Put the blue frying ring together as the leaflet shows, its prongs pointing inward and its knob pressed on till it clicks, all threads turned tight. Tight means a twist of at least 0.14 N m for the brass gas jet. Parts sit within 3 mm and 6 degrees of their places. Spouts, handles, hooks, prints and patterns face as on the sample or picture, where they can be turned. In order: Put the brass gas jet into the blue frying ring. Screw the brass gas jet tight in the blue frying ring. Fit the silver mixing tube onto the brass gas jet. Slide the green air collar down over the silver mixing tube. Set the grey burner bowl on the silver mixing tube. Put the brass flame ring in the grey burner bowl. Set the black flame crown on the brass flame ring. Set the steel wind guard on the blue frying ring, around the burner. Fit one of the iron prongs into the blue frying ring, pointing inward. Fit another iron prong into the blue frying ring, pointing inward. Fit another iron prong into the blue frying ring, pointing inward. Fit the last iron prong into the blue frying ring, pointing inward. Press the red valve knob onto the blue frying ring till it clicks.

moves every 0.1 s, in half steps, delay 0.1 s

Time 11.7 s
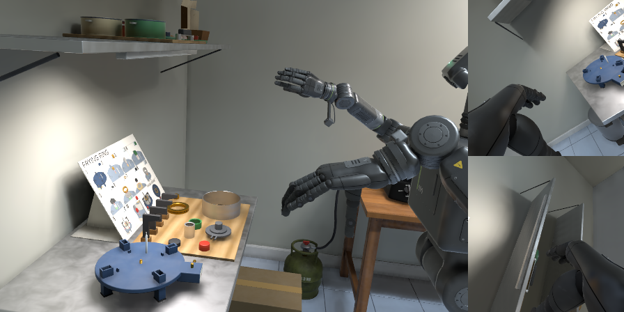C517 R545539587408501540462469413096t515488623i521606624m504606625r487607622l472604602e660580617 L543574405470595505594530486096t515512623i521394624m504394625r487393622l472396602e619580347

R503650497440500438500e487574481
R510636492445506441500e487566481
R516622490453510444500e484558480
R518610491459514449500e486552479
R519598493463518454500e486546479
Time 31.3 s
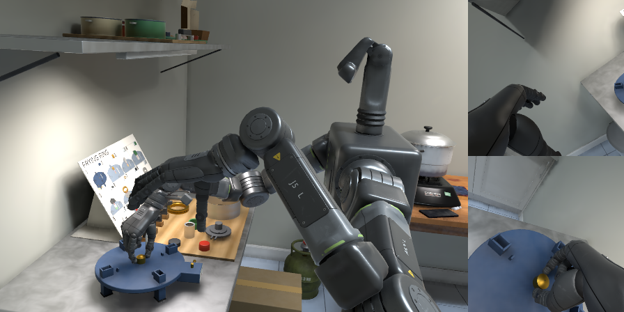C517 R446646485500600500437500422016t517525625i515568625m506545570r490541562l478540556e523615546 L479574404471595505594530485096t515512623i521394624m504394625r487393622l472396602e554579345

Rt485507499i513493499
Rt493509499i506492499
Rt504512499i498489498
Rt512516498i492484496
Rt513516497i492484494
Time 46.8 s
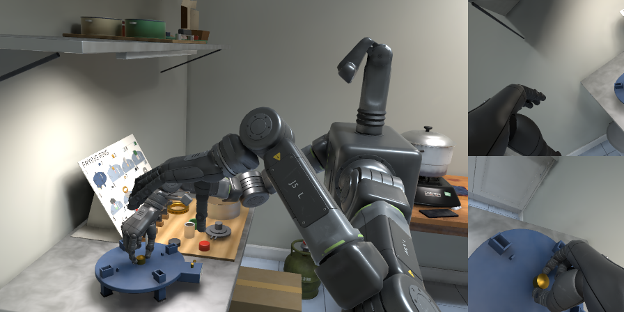C517 R446646485500600500437500422016t517525625i516567625m506545570r490541562l478540556e523616546 L479574404471595505594530485096t515512623i521394624m504394625r487393622l472396602e554579345

Rt485507500i514494500
Rt491508500i508492500
Rt502512499i500489498
Rt511515498i493485495
Rt513516497i491484494
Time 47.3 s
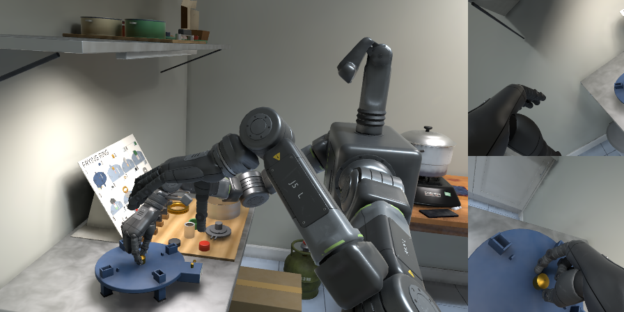C517 R446646485500600500437500422003t501534624i530558625m506545570r490541562l478540556e523616546 L478574404471595505594530485096t515512623i521394624m504394625r487393622l472396602e554579345

Rt515511498i493487495
Ri493487495
Rt515512497
Rt514514496i493486494
Rt514516494i494485493
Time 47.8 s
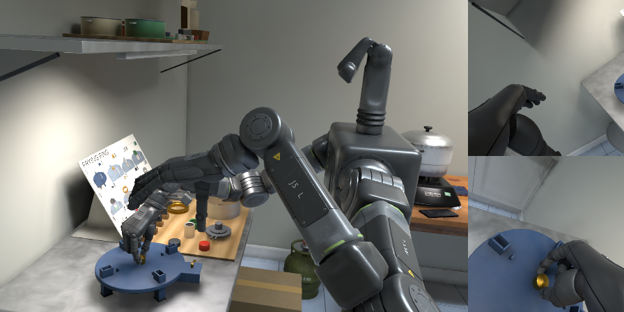C517 R446646485500600500437500422005t506532625i526559625m506545570r490541562l478540556e523615546 L478574404471595505594530485096t515512623i521394624m504394625r487393622l472396602e554579345

Rt513518494i494484493
Rt512519493
hold
Rt509521493i501482494
R503498501t502499500i499502500
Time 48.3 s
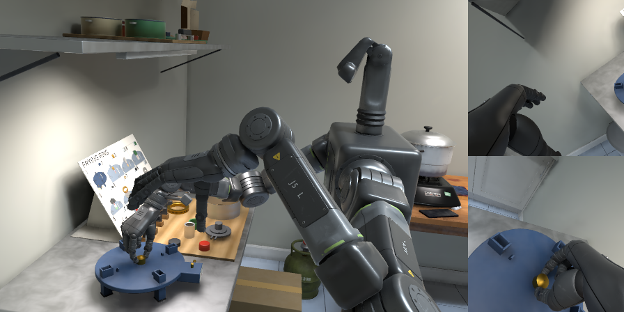C517 R446646485500600500437500422010t516529625i516563625m506545570r490541562l478540556e523616546 L478574404471595505594530485096t515512623i521394624m504394625r487393622l472396602e554579345

Rt501496500i499505500
Rt499496500
Rt494498500i504502500
Rt487501500i510499500
Rt484505500i514495500
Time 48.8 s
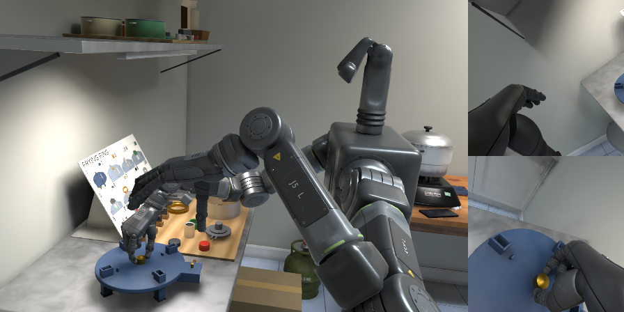C517 R446646485500600500437500422016t516525625i516568625m506545570r490541562l478540556e523616546 L479574404471595505594530485096t515512623i521394624m504394625r487393622l472396602e554579345

Rt488508499i511493499
Rt498510499i504491499
Rt507514499i495486497
Rt513516497i492483494
Rt515511498i493487495
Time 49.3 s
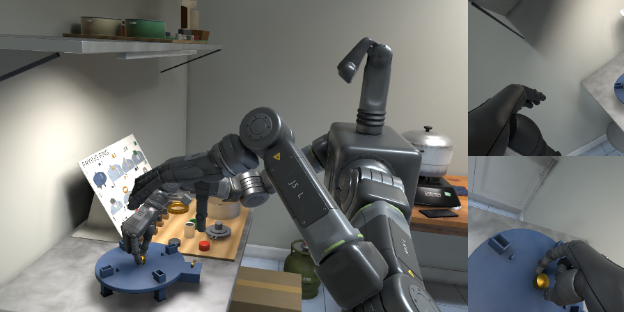C517 R446646485500600500437500422002t502535625i529558625m506545570r490541562l478540556e523616546 L478574404471595505594530485096t515512623i521394624m504394625r487393622l472396602e554579345

Rt515511498
Rt515511497i493487494
Rt514513496i492486494
Rt514515495i492486493
Rt514517494
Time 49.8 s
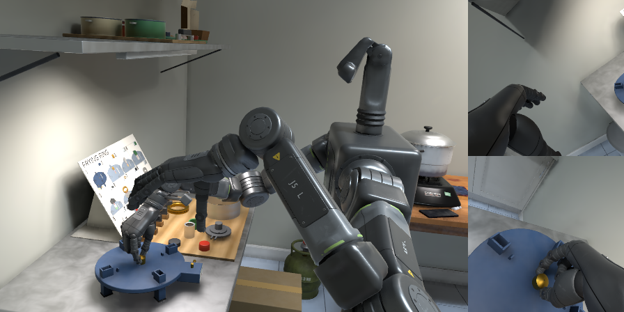C517 R446646485500600500437500422006t507532625i526560625m506545570r490541562l478540556e523615546 L478574404471595505594530485096t515512623i521394624m504394625r487393622l472396602e554579345

Ri496484493
Rt511520493
hold
Rt502500499i498501500
Rt501497499i499504500
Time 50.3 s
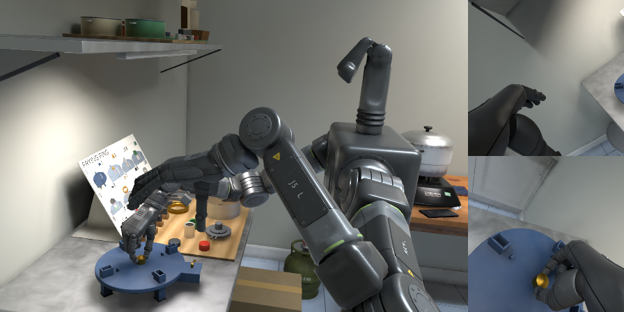C517 R446646486500600500437500422010t517529625i516563625m506545570r490541562l478540556e523616546 L478574404471595505594530485096t515512623i521394624m504394625r487393622l472396602e554579345

Rt501496499i499504500
R503498501t497497500i502503500
Rt490500500i508500500
Rt485504500i514496500
Rt486507500i514493500
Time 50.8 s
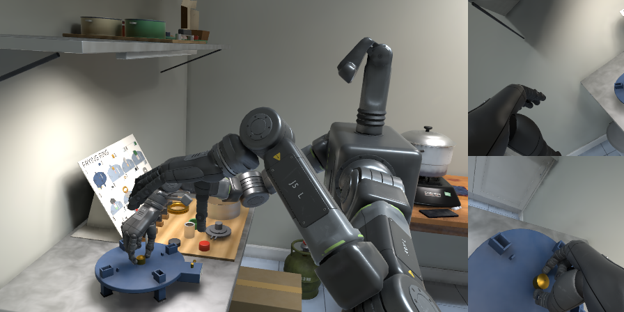C517 R446646485500600500437500422016t513525624i518567625m506545570r490541562l478540556e523616546 L479574404471595505594530485096t515512623i521394624m504394625r487393622l472396602e554579345

Rt494509500i507492499
Rt504512500i498489498
Rt511516498i491484495
Rt512516497i491484494
Rt514511498i493487495
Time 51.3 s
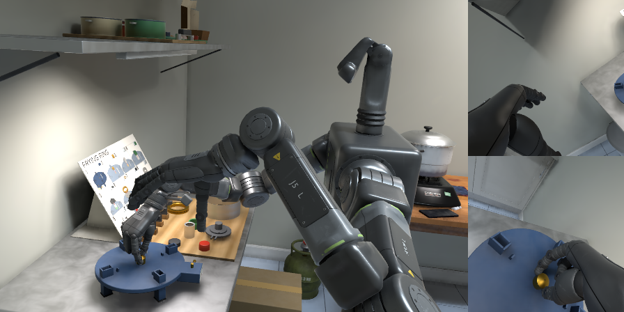C517 R446646486500600500437500422001t503535625i529558625m506545570r490541562l478540556e523616546 L479574404471595505594530485096t515512623i521394624m504394625r487393622l472396602e554579345

Rt515511498i494487495
Rt515513496i494487494
Rt515515495
Rt514516494i495485493
Rt513518494i495484493
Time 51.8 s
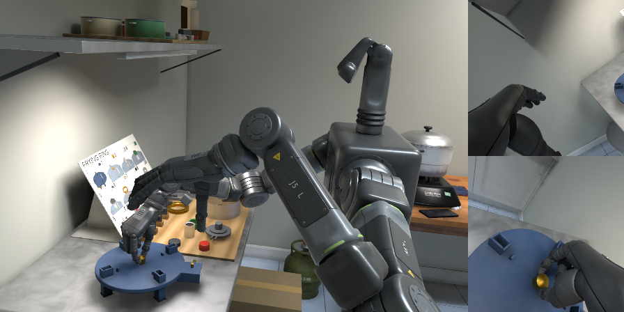C517 R446646485500600500437500422007t508531625i524561626m506545570r490541562l478540556e523616546 L478574404471595505594530485096t515512623i521394624m504394625r487393622l472396602e554579345

Rt512519493i495483493
hold
hold
Rt501498499i499502500
Rt500495499i499505500
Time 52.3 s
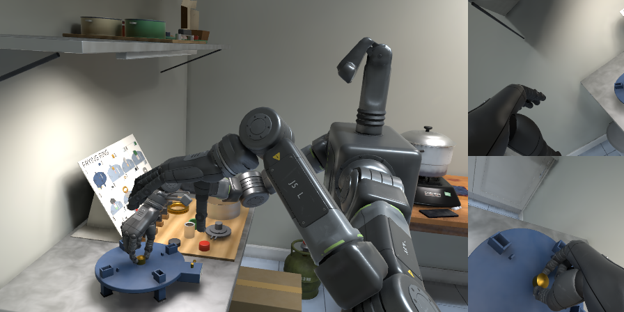C517 R446646486500600500437500422010t518529625i515563625m506545570r490541562l478540556e523616546 L478574404471595505594530485096t515512623i521394624m504394625r487393622l472396602e554579345

Rt498496500i500504500
Rt492498500i506502500
Rt486502500i512498500
Rt484507500i514494500
Rt490508500i510493500
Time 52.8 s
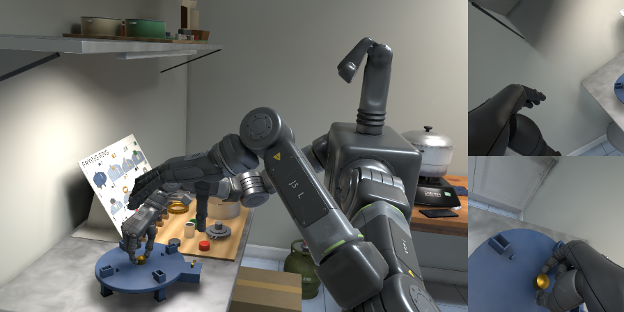C517 R446646485500600500437500422016t510525624i522567625m506545570r490541562l478540556e523616546 L479574404471595505594530485096t515512623i521394624m504394625r487393622l472396602e554579345

Rt500511500i501490499
Rt509515498i494486496
Rt513517497i491483494
Rt515511498i493487495
hold
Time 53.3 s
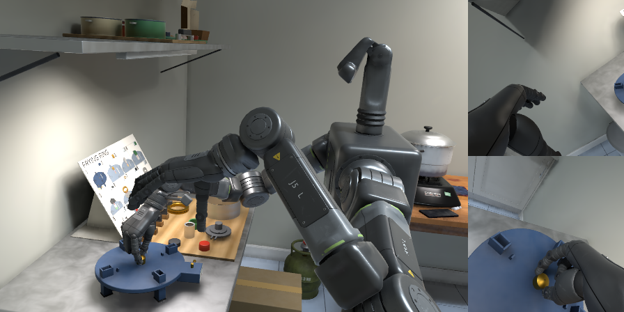C517 R446646485500600500437500422001t502535624i528558625m506545570r490541562l478540556e523616546 L479574404471595505594530485096t515512623i521394624m504394625r487393622l472396602e554579345

Rt515512497i494487494
Rt514514496i493486494
Rt514515495i493485493
Rt513517494
Rt512519493i497483493
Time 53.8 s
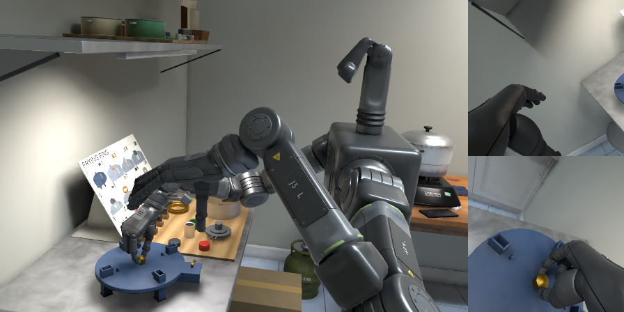C517 R446646485500600500437500422008t509530625i522562626m506545570r490541562l478540556e523616546 L478574404471595505594530485096t515512623i521394624m504394625r487393622l472396602e554579345

Ri498482493
Rt509520493
Rt503499500i498501500
Rt501496500i499504500
Ri499505500
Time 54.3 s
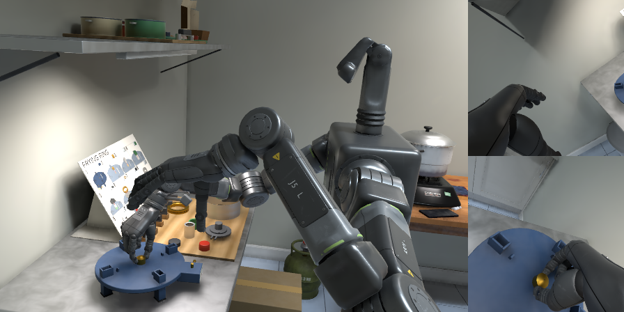C517 R446646486500600500437500422011t517529625i515564625m506545570r490541562l478540556e523616546 L478574404471595505594530485096t515512623i521394624m504394625r487393622l472396602e554579345

Rt496498499i504503499
Rt489501500i510500500
Rt485505500i514495500
Rt486507500i512493500
Rt495509499i504491499
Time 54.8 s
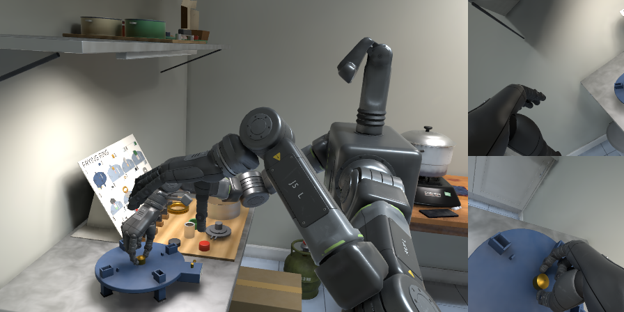C517 R446646485500600500437500422014t507527625i525566625m506545570r490541562l478540556e523616546 L479574404471595505594530485096t515512623i521394624m504394625r487393622l472396602e554579345

Rt506513498i496487497
Rt513516497i492484495
Rt515511499
hold
Rt514511498i493487495
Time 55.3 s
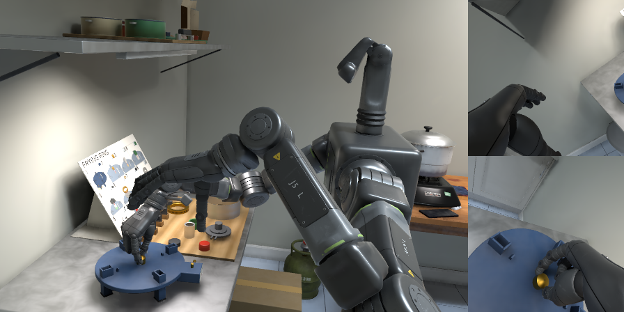C517 R446646485500600500437500422001t503535624i528558625m506545570r490541562l478540556e523616546 L478574404471595505594530485096t515512623i521394624m504394625r487393622l472396602e554579345

Rt514513496i492486494
Rt515514495i493486493
Rt514516494i494485493
Rt513518494
Rt512519493i497483493
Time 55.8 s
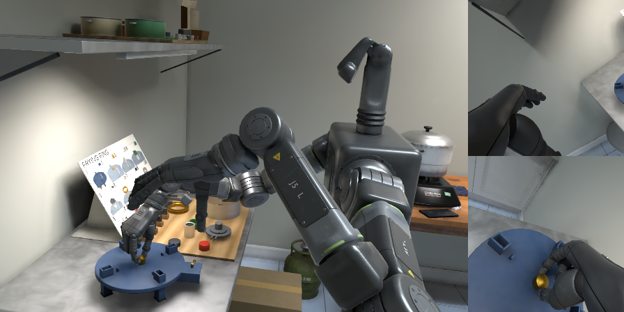C517 R446646485500600500437500422008t509530625i521562625m506545570r490541562l478540556e523616546 L478574404471595505594530485096t515512623i521394624m504394625r487393622l472396602e554579345

Rt510520493
Rt503500500i498500500
Rt501497500i499503500
Rt500496500i499504500
Rt498497499i501503499
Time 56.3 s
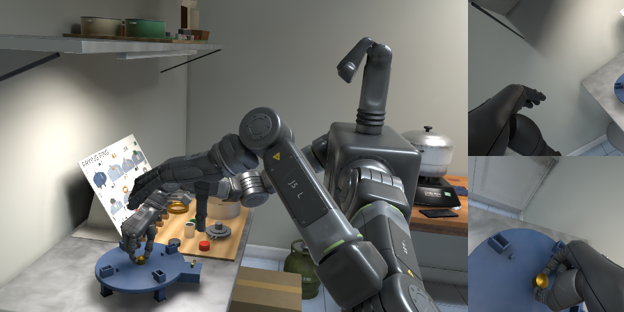C517 R446646486500600500437500422012t517527625i515565626m506545570r490541562l478540556e523616546 L478574404471595505594530485096t515512623i521394624m504394625r487393622l472396602e554579345

Rt492499500i507501500
Rt486503500i513497500
Rt485507500i514494500
Rt491508500i508492500
Rt502512499i499489498
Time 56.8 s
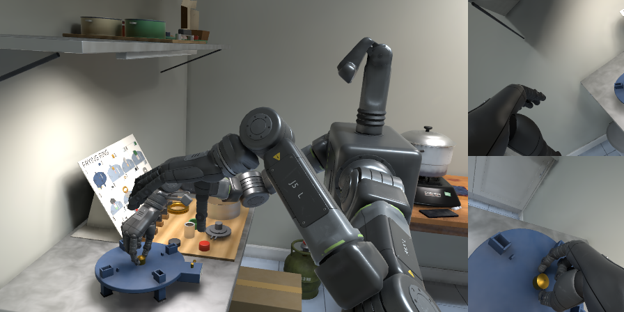C517 R446646485500600500437500422012t503528625i528564625m506545570r490541562l478540556e523616546 L478574404471595505594530485096t515512623i521394624m504394625r487393622l472396602e554579345

Rt511516498i493485496
Rt514517497i492484494
Rt515511498i493487495
hold
Rt515512497i493487494
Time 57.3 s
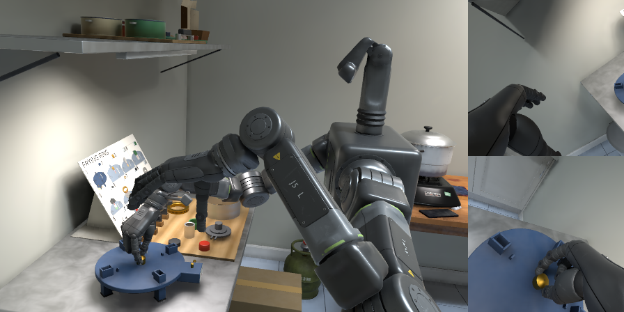C517 R446646486500600500437500422001t503535625i528558625m506545570r490541562l478540556e523616546 L478574404471595505594530485096t515512623i521394624m504394625r487393622l472396602e554579345

Rt514514496i493486494
Rt515516494i494485493
Ri495484493
Rt513519493i496483493
hold
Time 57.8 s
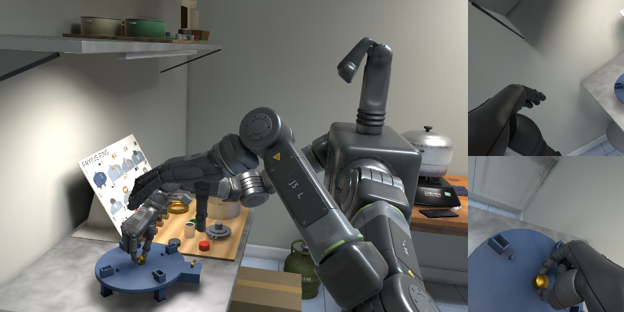C517 R446646485500600500437500422008t510530625i521562626m506545570r490541562l478540556e523616546 L478574404471595505594530485096t515512623i521394624m504394625r487393622l472396602e554579345

hold
Rt503499500i498502500
Rt502496500i498505500
hold
Rt495498500i504502500
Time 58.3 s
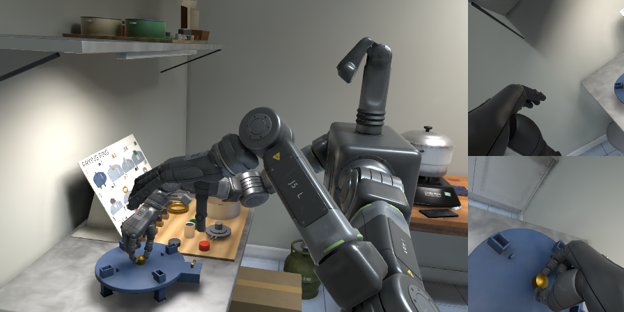C517 R446646486500600500437500422013t516527625i515565625m506545570r490541562l478540556e523616546 L478574404471595505594530485096t515512623i521394624m504394625r487393622l472396602e554579345

Rt488501500i511499500
Rt484505500i514495500
Rt488508499i511493499
Rt498510499i503491499
Rt508514499i495487497
